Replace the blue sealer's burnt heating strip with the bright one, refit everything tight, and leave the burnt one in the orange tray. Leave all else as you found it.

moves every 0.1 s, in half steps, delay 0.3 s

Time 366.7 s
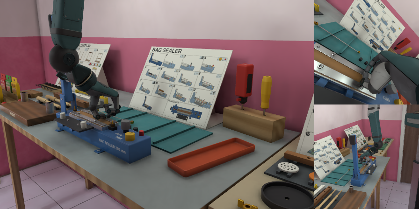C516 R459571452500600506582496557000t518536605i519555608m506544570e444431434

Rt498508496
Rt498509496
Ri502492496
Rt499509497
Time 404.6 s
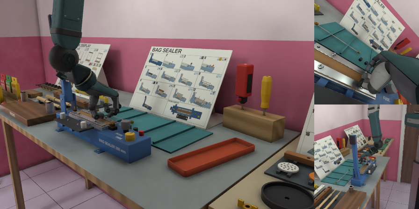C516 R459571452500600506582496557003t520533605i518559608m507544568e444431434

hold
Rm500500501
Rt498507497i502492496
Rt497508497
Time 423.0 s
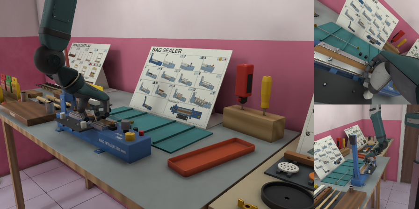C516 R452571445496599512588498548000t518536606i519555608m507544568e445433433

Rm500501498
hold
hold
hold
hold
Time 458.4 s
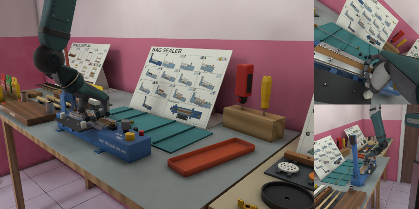C516 R452570445496599512588497548000t513538606i525554609m506545571e445433433

Rt508497500i494504500
Rt510497500i491503500
Rt508499500
Rt504502499i497497499
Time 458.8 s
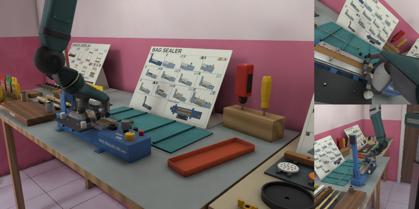C516 R452571445496599512588498548000t509536605i527557608m506545571e445433433

Rt501507498i501492498
Rt500509497i502490497
Rt498507498i501492497
hold
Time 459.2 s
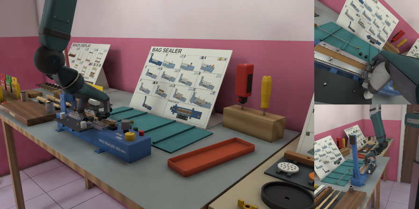C516 R452571445496599512588498548003t519534605i518559608m506545571e445433433

Rt498507497i501492496
Rt498507497i502492496
Rt498508497
Rt498508497i503492496
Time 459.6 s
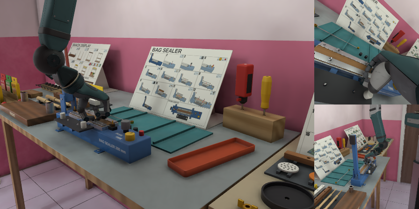C516 R452570445496599512588498548000t519537606i519556608m506545571e445433433

Rt498509497i502491496
Rt498509497
Ri499491496
Rt496501500i502498499
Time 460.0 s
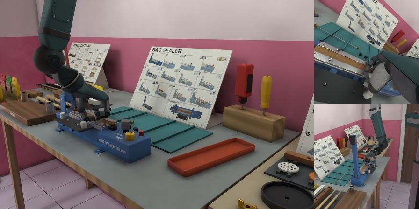C516 R452570445496599512588498548000t517537606i521556608m506545571e445433433

Rt495498500i503501499
Ri503502499
Rt499497500i500504500
Rt506497500i496505500
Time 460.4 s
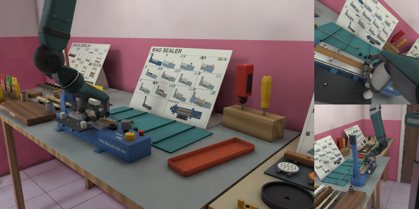C516 R452570445496599512588497548000t513538606i525554609m506545571e445433433

Rt510497500i492504500
Rt509498500i492503500
Rt505501499i495499499
Rt502505498i499494498
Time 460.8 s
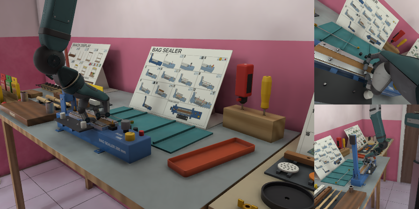C516 R452571445496599512588498548000t511536606i526557608m506545571e445433433

Rt500508497i501490497
Rt499508498i502490498
Ri501492498
Rt498507497
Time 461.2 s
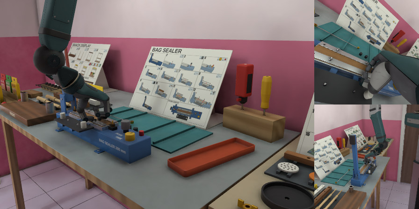C516 R452571445496599512588498548001t519535605i518558607m506545571e445433433

Rt498508497i501492496
Ri502492496
Rt498508497i503492496
Rt498509496
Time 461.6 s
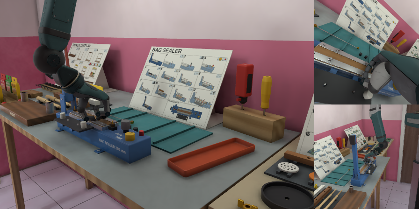C516 R452570445496599512588497548000t518536606i519555608m506545571e445433433

Rt498509497
Ri499491496
Rt497502500i502498499
Rt495499500i503500499
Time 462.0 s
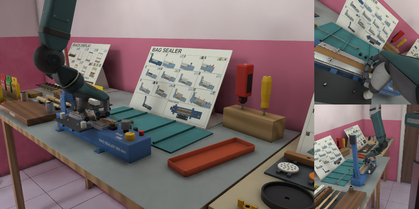C516 R452570445496599512588497548000t516537606i523555609m506545571e445433433

Rt495498499i503502499
Rt497497500i501503500
Rt503497500i498504500
Rt508497500i493504500
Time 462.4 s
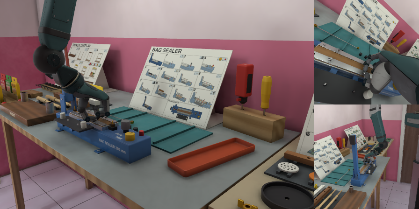C516 R452570445496599512588498548000t512538606i526554608m506545571e445433433

Rt510498500i492503500
Rt507499500i494501500
Rt504503499i498496499
Rt501507498i501491498
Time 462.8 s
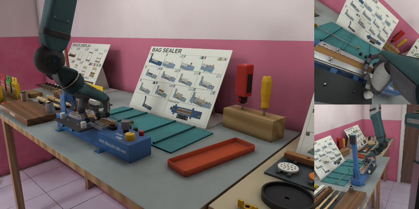C516 R452571445496599512588498548001t513535605i524558608m506545571e445433433

Rt500509497i501490497
Rt498507498
hold
Rt498507497i502492496
